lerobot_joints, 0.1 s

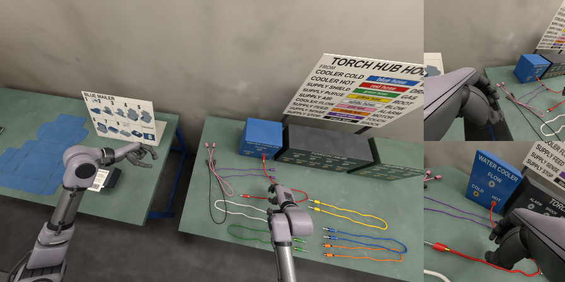R joints -31 2 124 -4 -56 21, 314 -282 95, 4 13 -99, 96 -28 0, 23, tips 15 28 124, 22 66 125, 5 66 125, -11 40 66, -27 37 59. L joints 0 42 122 77 -74 27, 422 243 279, -29 -63 -72, -95 27 14, 23, tips 15 -28 124, 22 -66 125, 5 -66 125, -11 -40 66, -27 -38 59. Torso joints 631. Base. Head 0 64. Camera 222 0 873, 44 0 -90, 0 -100 0
{"right_j1.pos": -30.7, "right_j2.pos": 1.7, "right_j3.pos": 124.0, "right_j4.pos": -4.0, "right_j5.pos": -55.9, "right_j6.pos": 21.4, "right_grip.pos": 23, "right_thumb_x.pos": 15.2, "right_thumb_y.pos": 28.3, "right_thumb_z.pos": 124.2, "right_index_x.pos": 22.1, "right_index_y.pos": 65.5, "right_index_z.pos": 125.3, "right_middle_x.pos": 5.0, "right_middle_y.pos": 66.1, "right_middle_z.pos": 124.9, "right_ring_x.pos": -11.3, "right_ring_y.pos": 40.4, "right_ring_z.pos": 66.4, "right_little_x.pos": -27.0, "right_little_y.pos": 37.5, "right_little_z.pos": 59.3, "left_j1.pos": -0.1, "left_j2.pos": 42.3, "left_j3.pos": 122.3, "left_j4.pos": 77.1, "left_j5.pos": -74.2, "left_j6.pos": 27.3, "left_grip.pos": 24, "left_thumb_x.pos": 15.0, "left_thumb_y.pos": -27.8, "left_thumb_z.pos": 124.4, "left_index_x.pos": 22.1, "left_index_y.pos": -65.6, "left_index_z.pos": 125.5, "left_middle_x.pos": 5.0, "left_middle_y.pos": -65.7, "left_middle_z.pos": 125.4, "left_ring_x.pos": -11.3, "left_ring_y.pos": -40.0, "left_ring_z.pos": 66.1, "left_little_x.pos": -27.1, "left_little_y.pos": -37.7, "left_little_z.pos": 59.2, "t1.pos": 631.3, "forward.pos": 0.0, "left.pos": 0.0, "turn_left.pos": 0.0, "pan.pos": 0.0, "tilt.pos": 63.9}

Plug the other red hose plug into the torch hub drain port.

{"right_j1.pos": -34.3, "right_j2.pos": 3.8, "right_j3.pos": 125.1, "right_j4.pos": 0.0, "right_j5.pos": -51.6, "right_j6.pos": 17.6, "right_grip.pos": 23, "right_thumb_x.pos": 15.1, "right_thumb_y.pos": 27.9, "right_thumb_z.pos": 124.2, "right_index_x.pos": 22.2, "right_index_y.pos": 65.5, "right_index_z.pos": 125.3, "right_middle_x.pos": 5.0, "right_middle_y.pos": 66.0, "right_middle_z.pos": 124.9, "right_ring_x.pos": -11.5, "right_ring_y.pos": 40.4, "right_ring_z.pos": 65.8, "right_little_x.pos": -27.3, "right_little_y.pos": 37.6, "right_little_z.pos": 58.6, "left_j1.pos": 0.0, "left_j2.pos": 42.2, "left_j3.pos": 122.3, "left_j4.pos": 77.0, "left_j5.pos": -74.2, "left_j6.pos": 27.3, "left_grip.pos": 24, "left_thumb_x.pos": 14.9, "left_thumb_y.pos": -27.5, "left_thumb_z.pos": 124.4, "left_index_x.pos": 22.5, "left_index_y.pos": -65.6, "left_index_z.pos": 125.5, "left_middle_x.pos": 5.0, "left_middle_y.pos": -65.8, "left_middle_z.pos": 125.4, "left_ring_x.pos": -11.4, "left_ring_y.pos": -40.0, "left_ring_z.pos": 65.6, "left_little_x.pos": -27.4, "left_little_y.pos": -37.8, "left_little_z.pos": 59.0, "t1.pos": 631.3, "forward.pos": 0.0, "left.pos": -0.1, "turn_left.pos": 0.0, "pan.pos": 0.1, "tilt.pos": 63.9}
